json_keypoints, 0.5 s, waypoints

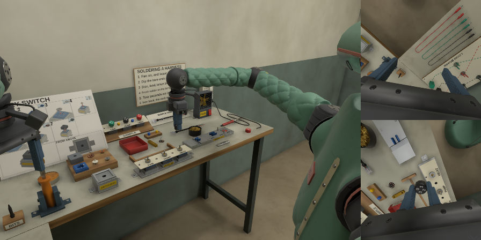R 633 -323 140, 0 0 -100, -66 75 0, 27. L 754 312 262, 0 0 -100, 0 100 0, 110. Base. Camera 324 563 535, 30 -88 -37, -95 -31 -1
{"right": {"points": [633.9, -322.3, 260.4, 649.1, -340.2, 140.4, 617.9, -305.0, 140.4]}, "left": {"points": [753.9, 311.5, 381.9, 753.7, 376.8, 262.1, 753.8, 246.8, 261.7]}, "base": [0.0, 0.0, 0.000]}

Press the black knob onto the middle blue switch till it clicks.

{"right": {"points": [656.3, -226.5, 260.4, 666.1, -229.1, 140.4, 646.7, -223.9, 140.4]}, "left": {"points": [753.2, 313.5, 381.9, 753.1, 378.7, 262.0, 753.1, 248.7, 261.8]}, "base": [-0.1, -0.1, 0.000]}
